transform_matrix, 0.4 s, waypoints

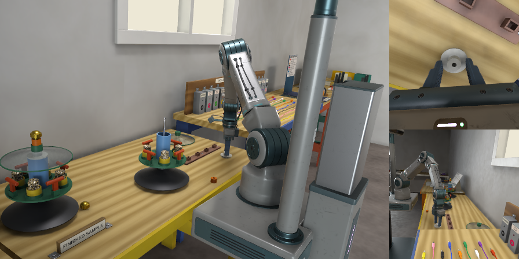R 423 -391 30, -1 0 -100, 54 -84 0, 43. Base. Camera -296 884 570, 56 -78 -29, -80 -60 7
matrix: 0.841 0.541 -0.008 0.423 0.541 -0.841 0.000 -0.391 -0.006 -0.005 -1.000 0.030; gripper: 0.043
base: 0.000 0.000 0.000

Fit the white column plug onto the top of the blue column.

matrix: 0.841 0.541 -0.007 0.423 0.541 -0.841 -0.001 -0.391 -0.006 -0.003 -1.000 0.025
